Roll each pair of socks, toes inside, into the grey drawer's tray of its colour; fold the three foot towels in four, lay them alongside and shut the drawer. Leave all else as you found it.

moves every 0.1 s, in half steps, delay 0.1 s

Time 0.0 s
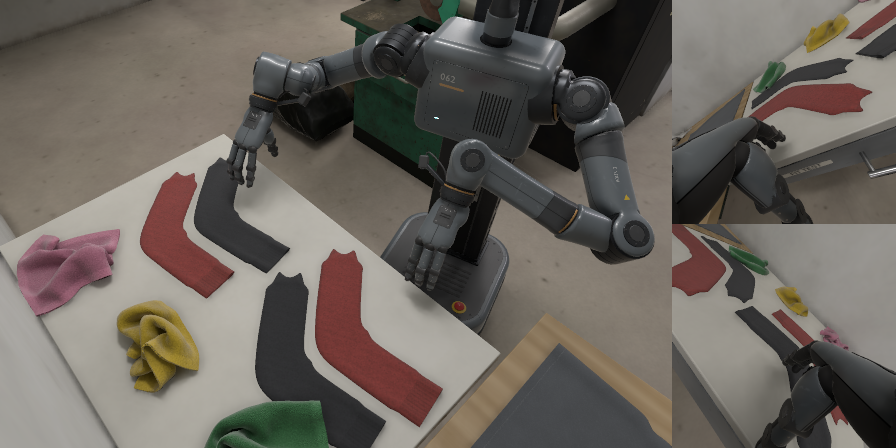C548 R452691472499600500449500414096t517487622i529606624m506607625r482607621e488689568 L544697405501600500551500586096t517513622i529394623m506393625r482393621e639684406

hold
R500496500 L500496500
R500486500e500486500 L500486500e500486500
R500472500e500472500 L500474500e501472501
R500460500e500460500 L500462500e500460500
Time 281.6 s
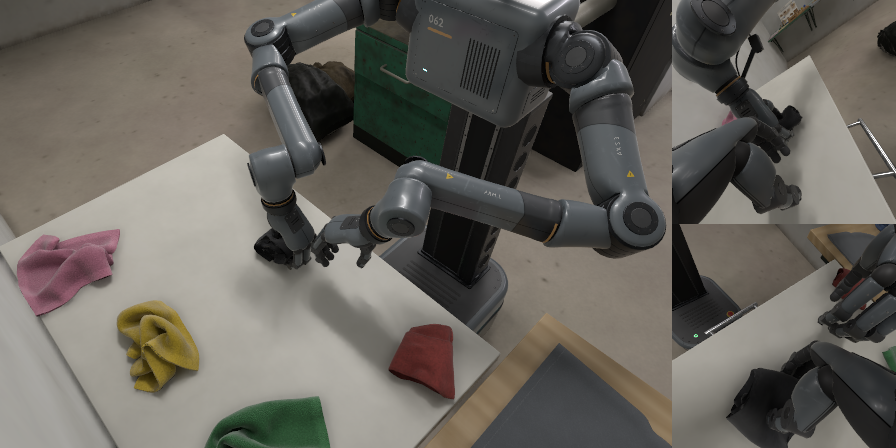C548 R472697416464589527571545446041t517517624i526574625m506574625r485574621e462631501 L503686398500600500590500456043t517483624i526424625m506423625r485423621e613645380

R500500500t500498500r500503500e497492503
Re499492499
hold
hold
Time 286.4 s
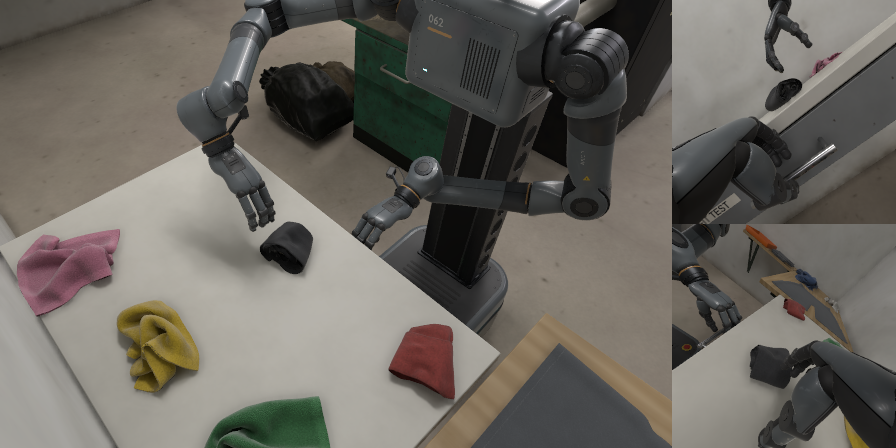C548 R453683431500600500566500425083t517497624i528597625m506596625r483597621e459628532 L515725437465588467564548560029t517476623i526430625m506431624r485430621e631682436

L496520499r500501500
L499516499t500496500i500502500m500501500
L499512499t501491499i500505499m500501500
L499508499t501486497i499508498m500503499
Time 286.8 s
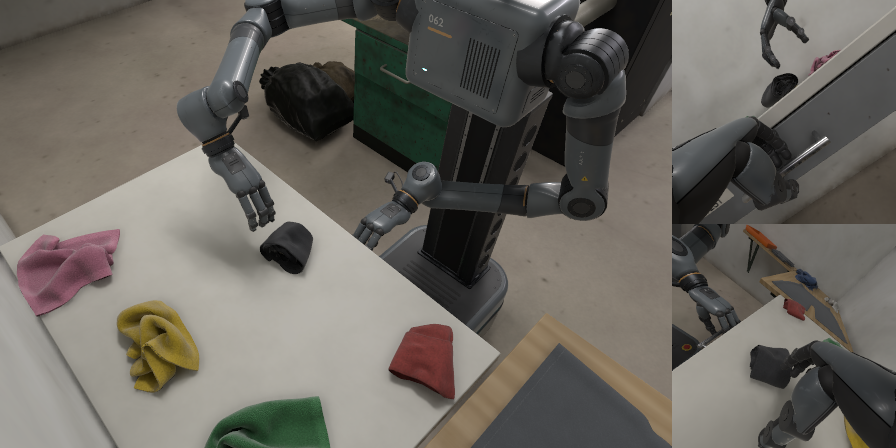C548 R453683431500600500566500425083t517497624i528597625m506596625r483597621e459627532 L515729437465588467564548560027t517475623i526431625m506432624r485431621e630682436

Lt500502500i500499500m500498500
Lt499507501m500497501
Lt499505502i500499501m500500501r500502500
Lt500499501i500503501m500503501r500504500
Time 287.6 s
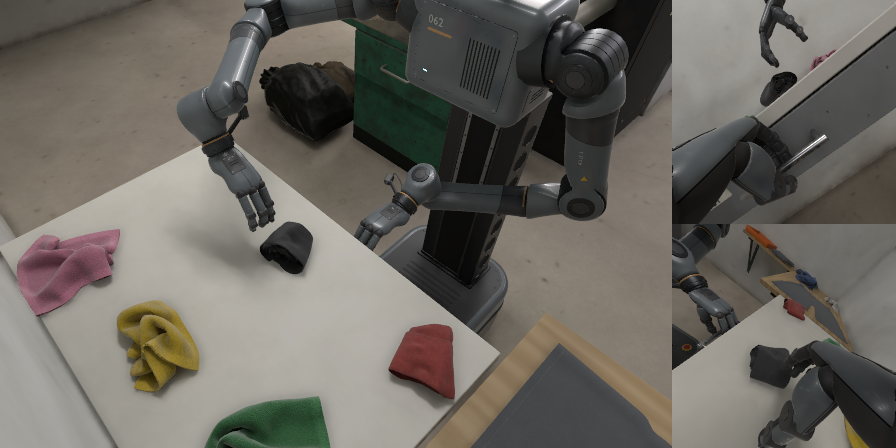C548 R453683431500600500566500425083t517497624i528597625m506596625r483597621e459628532 L514730437465588467564548560015t517469623i525437625m506437624r486435621e630682436

Lt500496500i499506500m500505500r500504500
Lt500496500i499506500m500505500r500504500
Lt500496500i499507499m500505500r500504500
Lt500496500m500505500r500504500
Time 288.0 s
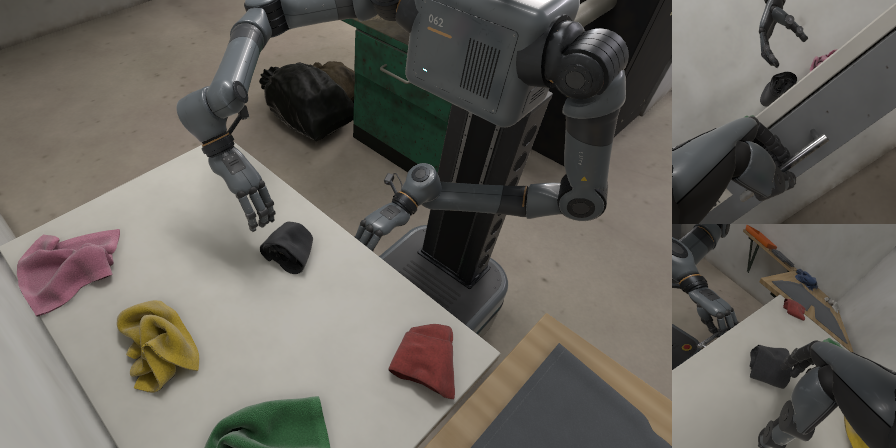C548 R453683431500600500566500425083t517497624i528597625m506596625r483597621e459628532 L514729437465588467564548560004t517465623i524444625m506443625r486440621e630682436

Lt500496500m500505500r500504500
Lt500493498i500505499m500501499r501507500
Lt502479491i499513495m500504497r501509500
Lt505466482i498521490m500507495r501508498
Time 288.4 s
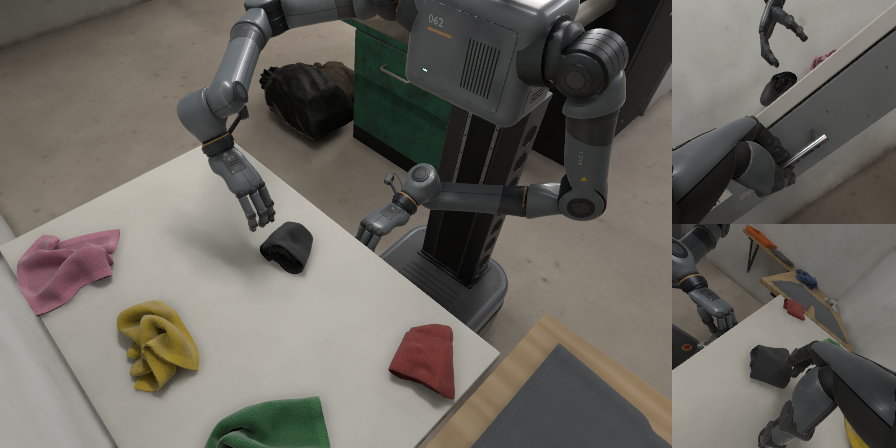C548 R453683431500600500566500425083t517497624i528597625m506596625r483597621e459628532 L514730437465588467564548560000t517462624i524447625m506448624r487445621e630682436

Lt506464479i498523487m500509495r501507497
Li498523487r501507497
Lt506466481i498522488m500507496
hold
hold
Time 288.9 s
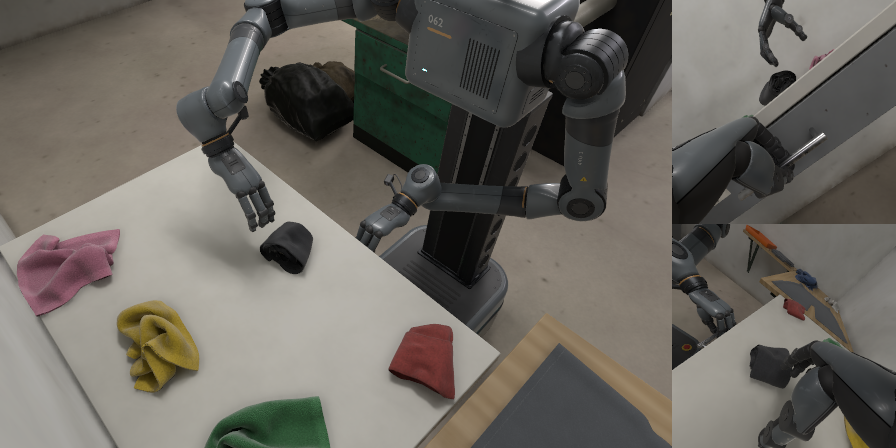C548 R453683431500600500566500425083t517497624i528597625m506596625r483597621e459628532 L514730437465588468564548560000t516459622i524449624m506451622r487449621e630682436

B499500500
B492500500
B480500501
Lr501508496 B465500503
B453500504
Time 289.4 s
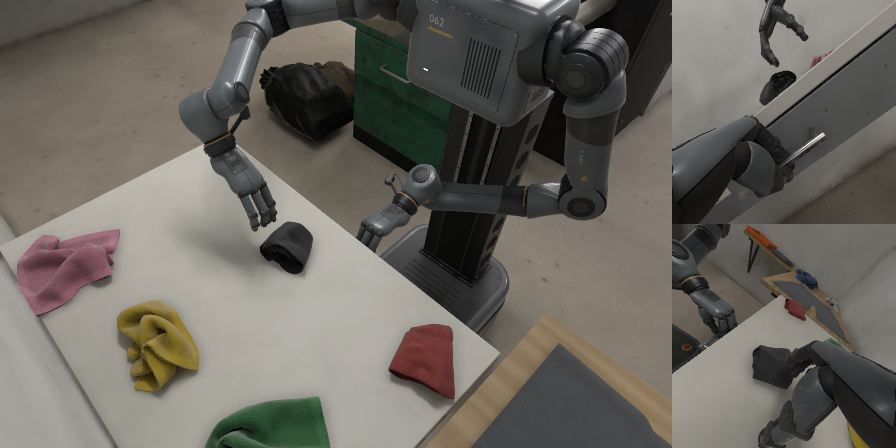C548 R455684433501600500566500425083t517497624i528597625m506596625r483597621e461627535 L515730438465588468564548560000t516458622i524448624m506450622r487448622e632682438

B444500504
B440500505
B440500505
B444500505
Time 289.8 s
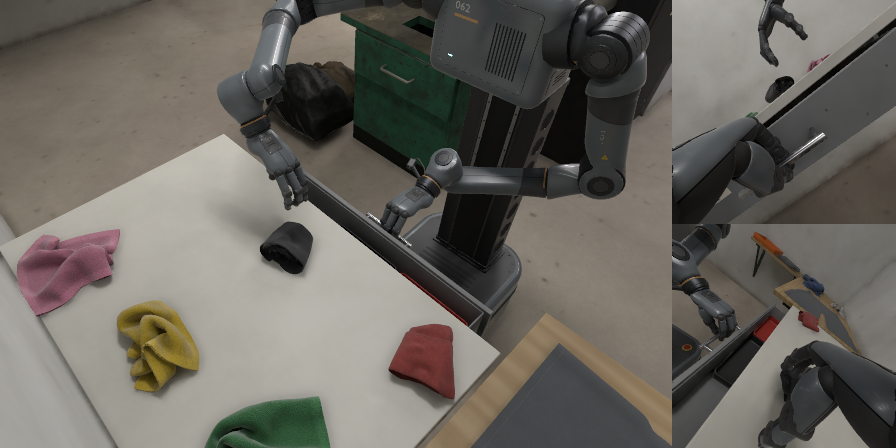C548 R472683449500600500567500426083t517497624i528597625m506596625r483597621e477628550 L533730454465588467564548560000t516458622i524448624m506450622r487448622e649682455

B452500504
B464500503
B477500502
Lt507468482r501510495
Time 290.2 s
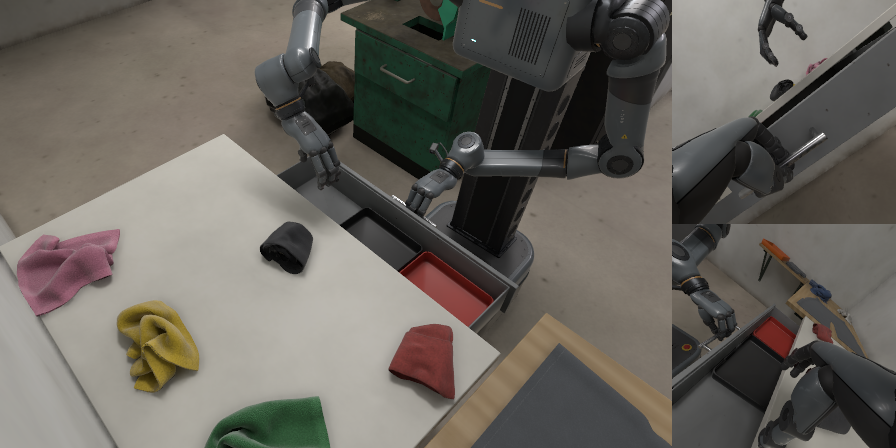C548 R488683463500600500568500426083t517497624i528597625m506596625r483597621e491628563 L549730469465588467563548561000t516458622i524449624m506450622r487448622e664682471

hold
hold
hold
Li498521489r501508496
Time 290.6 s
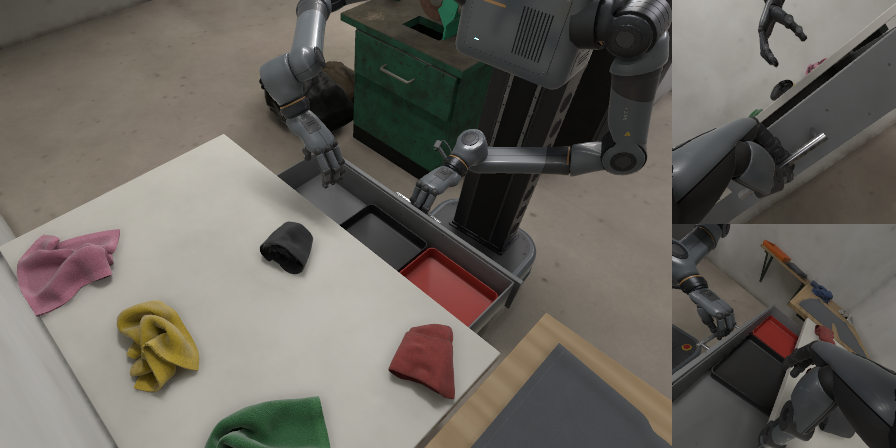C548 R489684463500600500568500427083t517497624i528597625m506596625r483597621e493627564 L551730470466588467563548561000t516459622i524450624m506451622r487449621e666682473

hold
hold
L504500504500500500500
L508500509
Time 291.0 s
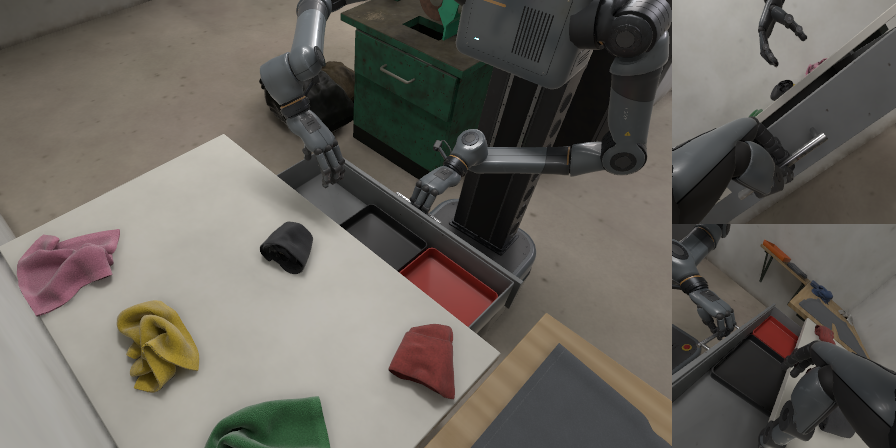C548 R490683463500600500568500427083t517497624i528597625m506596625r483597621e493628565 L551730470466588467563548561000t516459622i524450624m506451622r487449621e666682472

L514498514m500507497
L521498519501500499500r501509495
L525498523i498522489
L525498526500500497500m500507496
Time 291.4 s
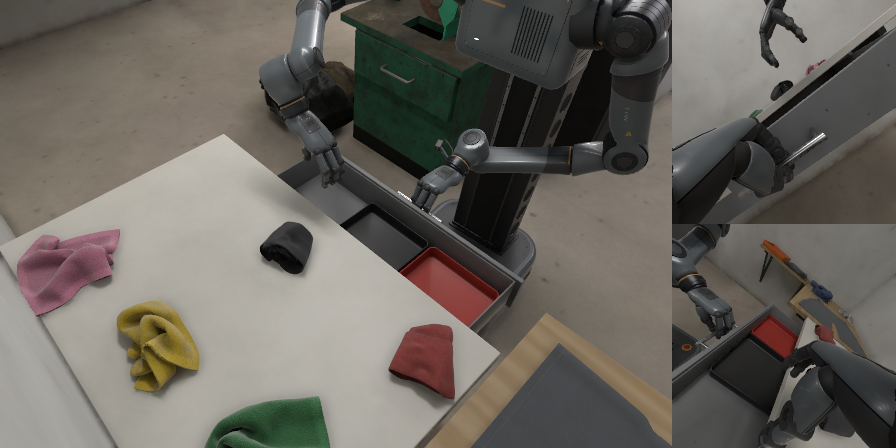C548 R489684463500600500568500426083t517497624i528597625m506596625r483597621e493628565 L552730472465588467563548561000t517458622i524449624m506451622r487449621e668682473

L526496525
R503498500 L526496525501500499500t507467482i498523488
L525496523
L524496522
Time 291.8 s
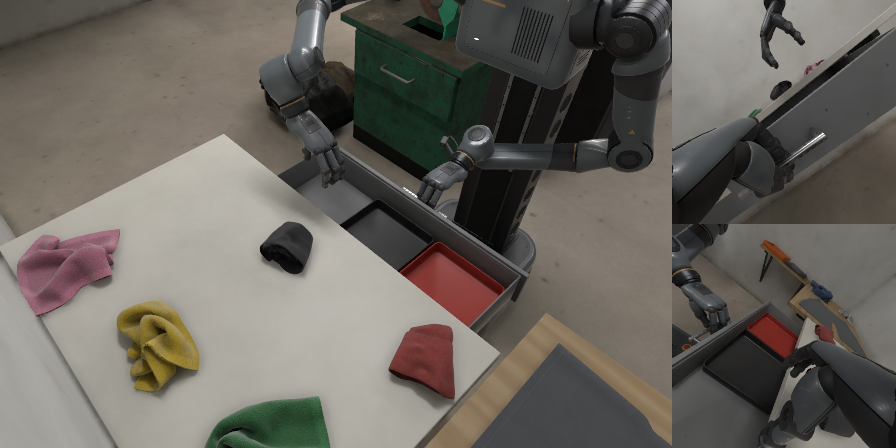C548 R489684463500600500568500426083t517497624i528597625m506596625r483597621e493628565 L556730475466588468564547561000t517458622i524449624m506452622r487449621e671681474

L519496520
L517496517500500497500
hold
hold
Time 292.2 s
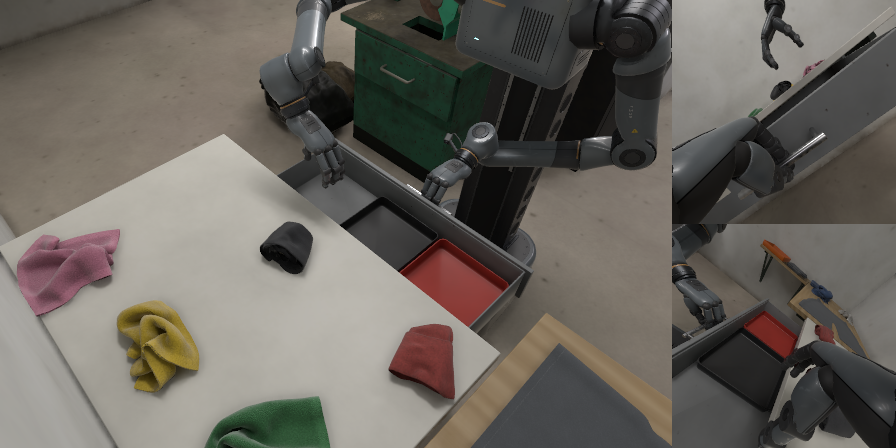C548 R490684463500600500568500426083t517497624i528597625m506596625r483597621e493628565 L559730478466589468564546561000t517458622i524449624m506452622r487449621e673680475

L507496507500500500500
hold
hold
L504496504t507470485i498521490
